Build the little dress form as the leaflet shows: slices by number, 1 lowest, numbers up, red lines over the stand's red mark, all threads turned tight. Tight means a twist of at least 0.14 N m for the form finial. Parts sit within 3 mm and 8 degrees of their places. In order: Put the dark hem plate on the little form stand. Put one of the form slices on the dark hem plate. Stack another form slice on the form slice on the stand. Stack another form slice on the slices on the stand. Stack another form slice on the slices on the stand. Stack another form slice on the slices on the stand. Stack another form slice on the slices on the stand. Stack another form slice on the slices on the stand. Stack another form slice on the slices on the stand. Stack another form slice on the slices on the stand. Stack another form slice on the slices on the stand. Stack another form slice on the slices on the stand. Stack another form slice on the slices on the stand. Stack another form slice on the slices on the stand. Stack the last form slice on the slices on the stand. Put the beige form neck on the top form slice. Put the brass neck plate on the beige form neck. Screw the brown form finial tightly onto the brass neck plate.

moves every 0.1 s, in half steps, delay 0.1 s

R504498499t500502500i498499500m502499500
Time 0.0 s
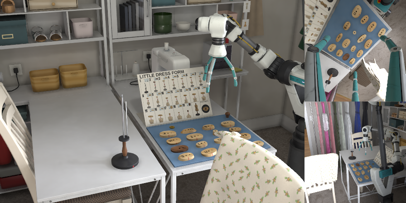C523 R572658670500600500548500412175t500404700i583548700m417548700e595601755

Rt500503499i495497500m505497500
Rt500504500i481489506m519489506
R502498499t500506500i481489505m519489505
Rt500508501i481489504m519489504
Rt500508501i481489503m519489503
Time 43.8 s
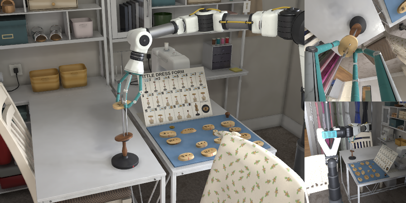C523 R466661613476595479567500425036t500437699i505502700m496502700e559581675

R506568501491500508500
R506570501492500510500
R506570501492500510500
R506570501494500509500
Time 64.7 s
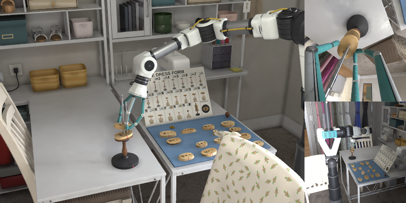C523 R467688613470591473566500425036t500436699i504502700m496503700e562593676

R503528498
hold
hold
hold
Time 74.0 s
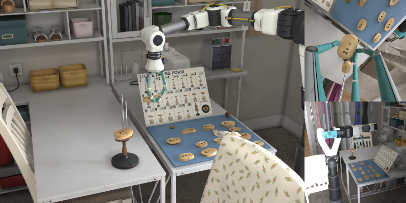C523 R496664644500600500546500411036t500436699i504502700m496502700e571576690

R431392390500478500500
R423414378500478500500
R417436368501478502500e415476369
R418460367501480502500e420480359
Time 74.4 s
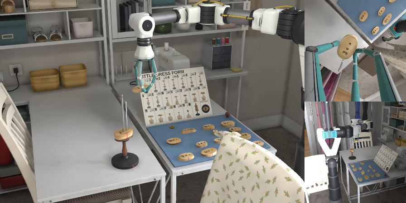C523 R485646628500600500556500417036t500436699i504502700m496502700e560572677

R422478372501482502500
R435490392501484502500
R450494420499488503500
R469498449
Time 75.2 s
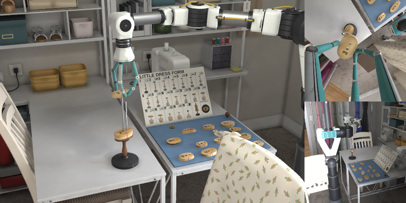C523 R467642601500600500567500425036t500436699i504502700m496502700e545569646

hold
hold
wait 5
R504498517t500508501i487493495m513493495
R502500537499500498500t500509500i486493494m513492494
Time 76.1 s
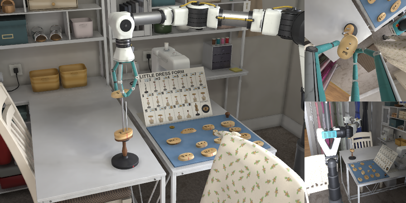C523 R467642601500600500567500425036t500436699i504502700m496502700e545569646

R500502559m514492494
R499504568496500498500
R498512556
R501518535i486493494
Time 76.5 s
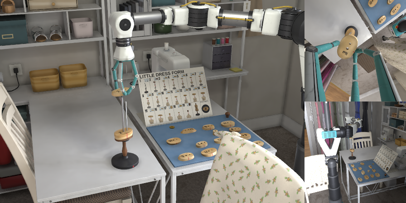C523 R467642608501600499567499425036t500437699i504502700m496502700e546570650

R503522515
R505520504
R504516499
R504516499
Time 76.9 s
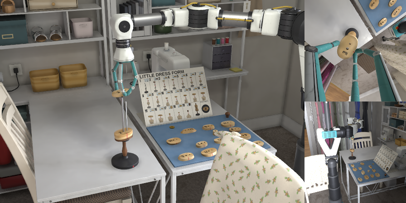C523 R466646613501600498567498426036t500436699i504502700m496502700e547572653

R504516499
R504516499
R504510499
hold
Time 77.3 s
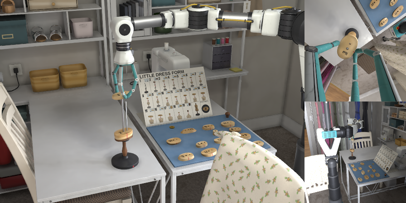C523 R466649613501600498567498426036t500436699i504502700m496502700e547573653

hold
R503498498
hold
hold
R503512498
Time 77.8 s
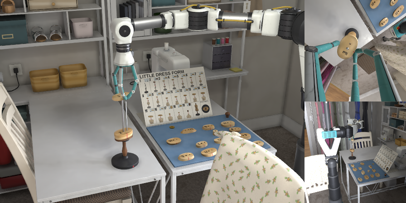C523 R466650613501600498567498426036t500437699i504502700m496502700e547573653

R504528499
R504540499
R503542498
R503544498498500501500
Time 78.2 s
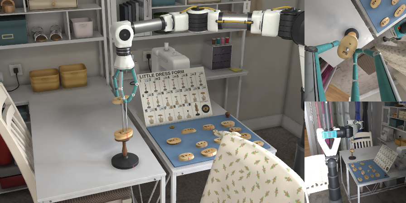C523 R466654613501600498567498426036t500437699i504502700m496502700e547575652

R504548499497500502500
R506552501492500510500
R509558503485500517500
R512562507478500524500
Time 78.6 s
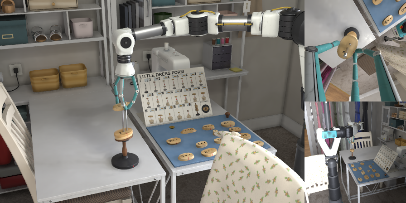C523 R466663613499600496567498426036t500437699i504502700m496502700e548579653

R513564508474500529500
R512566507472500530500
R510564505474500529500
R509560503481500522500
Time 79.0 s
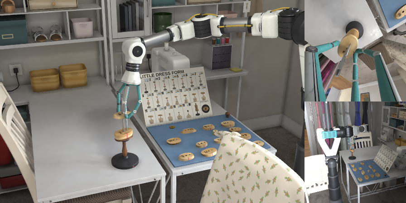C523 R467673613486598484567498426036t500437699i504502700m496502700e554585667

R508558502487500513500
R504564499493500507500
R503570498
R503562498
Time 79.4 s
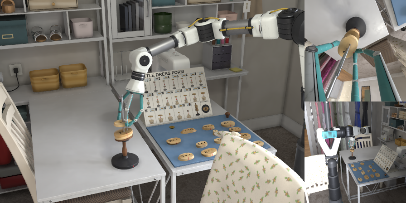C523 R467684613477594476567498426036t500437699i504502700m496502700e559591674

R503546498
hold
hold
hold
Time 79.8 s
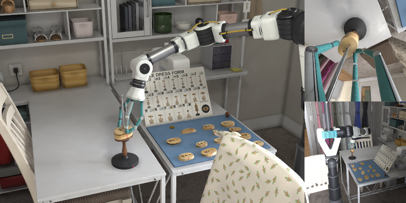C523 R467692613476594475567497426036t500437699i504502700m496502700e559595672

R504500499
hold
hold
hold
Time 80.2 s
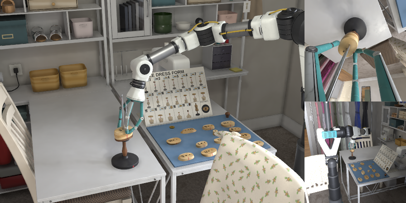C523 R467692613476594475567498426036t500437699i504502700m496502700e559595672

Rt500493499i502502499m498502499
Rt500492499
Rt500492499i503502499m498502499
Rt500497500i502501500m499501500
Rt500500501
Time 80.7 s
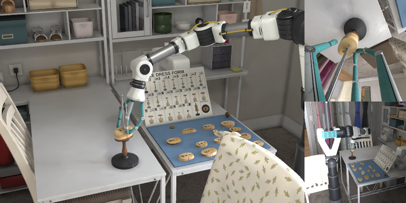C523 R467692613476594475567497426046t500428698i507504699m493504699e559595672

Rm499500500
Rt500500501
R503496498
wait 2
R505478497
R507454496
R507416496501500502500
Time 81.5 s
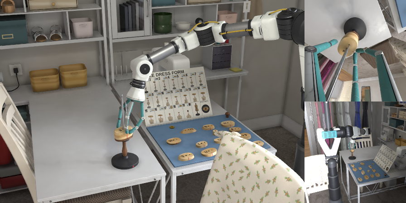C523 R467692613476594475567497426047t500428699i507504699m492504699e559595672

R505380497e500446519
R503352498503502501500
R503336498503502501500
R503340498503502501500
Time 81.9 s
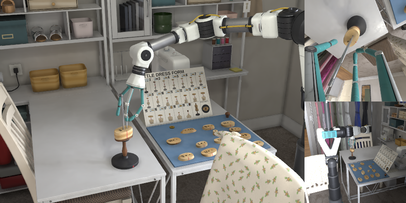C523 R467673613475594476567499426047t500428699i507504699m492504699e560587676

R505356497503500501500
R504386499503496501500
R506410501502490499500
R516422506503478498500
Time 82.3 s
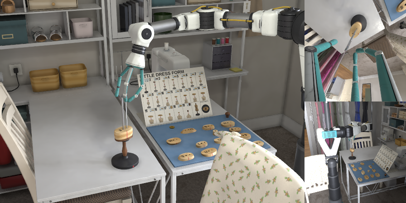C523 R467651613475594477567500426047t500428699i507504699m492504699e561578678

R533426514503464498500
R566440531505452497500
R603462548507442496500
R630482564507436496500
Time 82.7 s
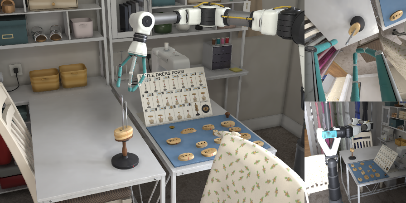C523 R473641616481595475580501441047t500428699i507504699m492504699e563575680

R647498572507432496500
R650518577508428495500
R648538578509426496500
R642556579509426496500
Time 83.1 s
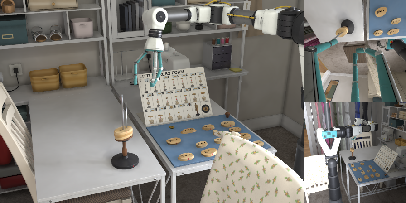C523 R496641627492596474597501474047t500428699i507504699m492504699e575575694

R635570579509428496500
R631580580509428499500
R625588579509428499500
R623592580510428501500
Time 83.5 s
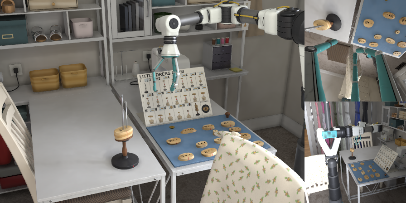C523 R518653641502598478599501514047t500428699i507504699m492504699e590576704

R622596581508430502500
R622596581508430502500
R623596580508430505500
R622596578508430505500
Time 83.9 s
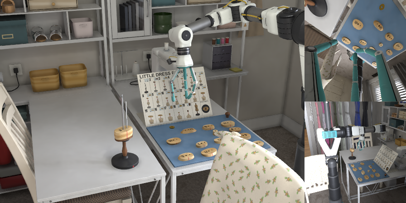C523 R538669654508599485586500551047t500428699i507504699m492504699e603575711

R624596577506430506500
R627594575506430506500e586494523
R631594573504428507500
R636592562505428508500
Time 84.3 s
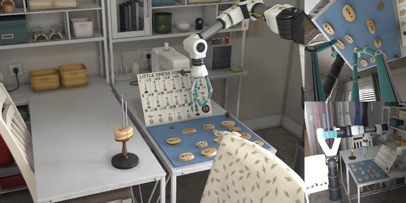C523 R557685668510599493560500580047t500428699i507504699m492504699e616572714

R642590553504428509500
R649586542503428508500e565476505
R652582532503428508500e560476504
R656580520501428509500
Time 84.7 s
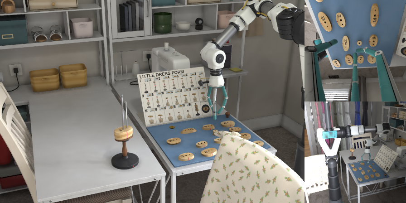C523 R579700677507600498524500597047t500428699i507504699m492504699e629569716

R655578511501430509500
R639578505498434508500
R614578502500440507500
R577570500499452506500e446516497
